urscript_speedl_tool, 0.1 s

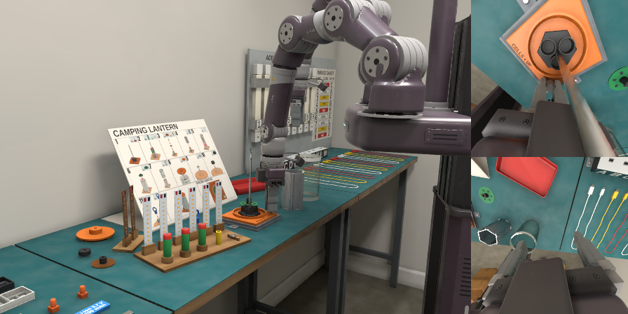R 230 153 1579, 0 100 0, 25 0 97, 94. L 112 367 1222, 0 100 0, -19 0 98, 16. Base. Camera 407, 0 18 98, 100 -2 0

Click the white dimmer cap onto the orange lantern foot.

speedl(in_tool([0.000, 0.000, 0.000, 0.00, 0.00, 0.00]), a=5) # right
rq_move(0) # right
speedl(in_tool([0.001, -0.001, 0.017, 0.00, 0.00, 0.00]), a=5) # left
rq_move(255) # left
set_base([0.000, 0.000, 0.00])
